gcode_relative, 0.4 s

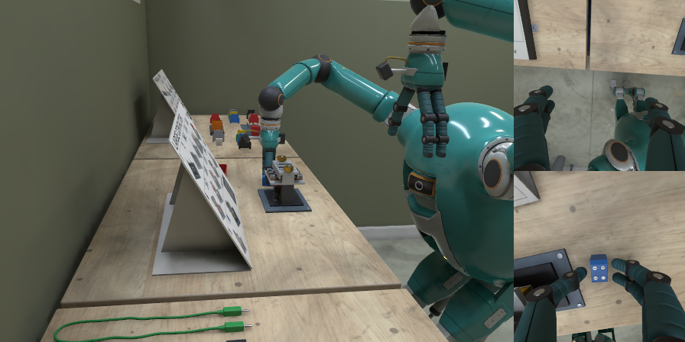R 539 -184 32, -1 0 -100, -18 -98 0, 35, tips 0 -27 145, 12 25 147, -12 27 147. L 375 316 274, 0 0 -100, 0 -100 0, 126, tips 0 75 145, 12 -74 147, -12 -74 147. Base. Camera 761 980 443, -15 -94 -32, -99 15 3

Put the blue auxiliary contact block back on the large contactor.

T1 G91 G1 X0.4 Y0.0 Z-4.2 A0.0 B0.0 C0.0 S29.9
T1 M100 (thumb) 0.0 4.2 0.7
T1 M100 (index) 0.0 -4.4 0.5
T1 M100 (middle) 0.0 -4.7 0.1
